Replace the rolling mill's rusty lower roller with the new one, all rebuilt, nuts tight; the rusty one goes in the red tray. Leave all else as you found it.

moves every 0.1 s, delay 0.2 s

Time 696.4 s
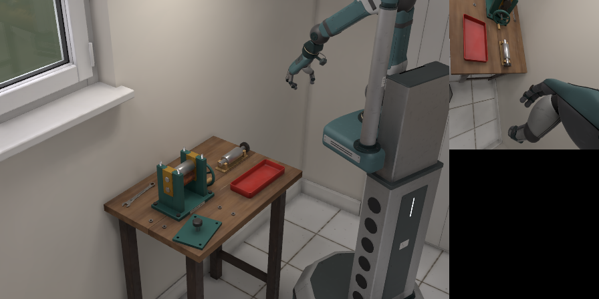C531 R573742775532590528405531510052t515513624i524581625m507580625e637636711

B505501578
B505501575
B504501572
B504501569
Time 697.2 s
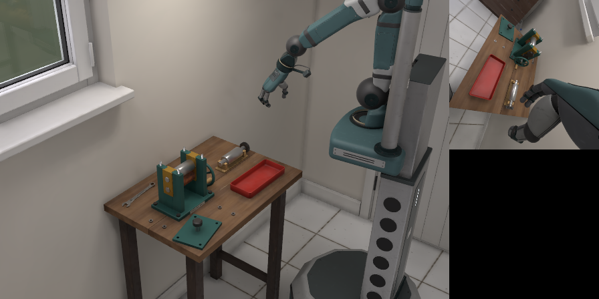C531 R544742739517590540411531467052t515513624i524581625m507580625e630636710

B503501547
B502501542
R500500501 B502501536
B502501531
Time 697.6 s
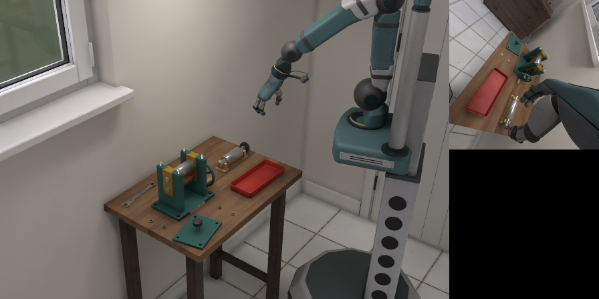C531 R538742724510590542417531453052t515513624i524581625m507580625e628636709

B502501526
B501501519
B500501513
B500501508
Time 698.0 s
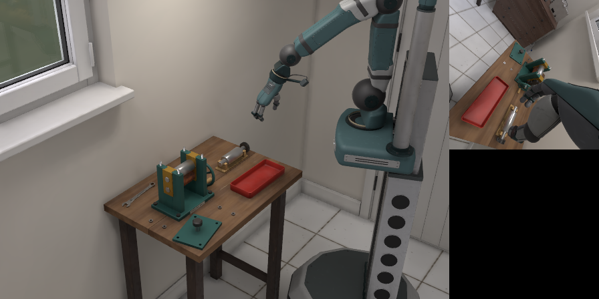C531 R536742714506590543422531445052t515513624i524581625m507580625e627636708

hold
hold
hold
hold
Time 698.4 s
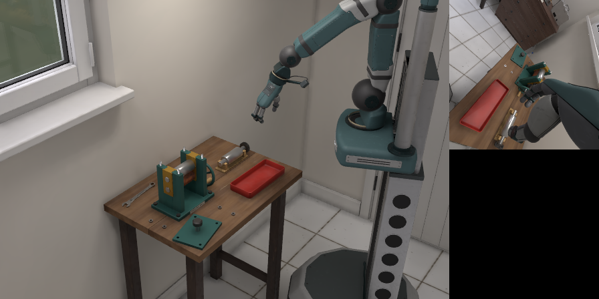C531 R535742711505590543424531443052t515513624i524581625m507580625e626636708

B500500500
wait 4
Ri500500501
Rt500496501i499506502m499492497
Rt500487502i496512502m498478485
Rt500482501i493520499m499468467
Rt500481498i494518497m501473456
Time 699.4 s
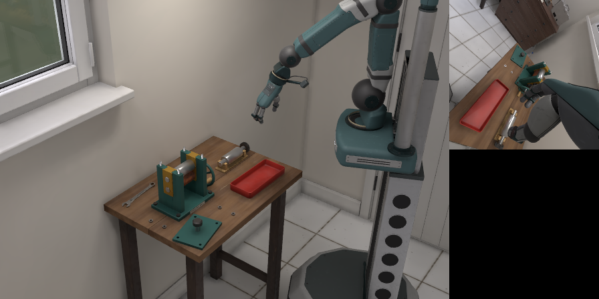C531 R535742711505590543424531443054t515511624i523584626m506576623e626636708

Rt500486497i495512497m501485470
hold
Rm500499494
Rm500500495
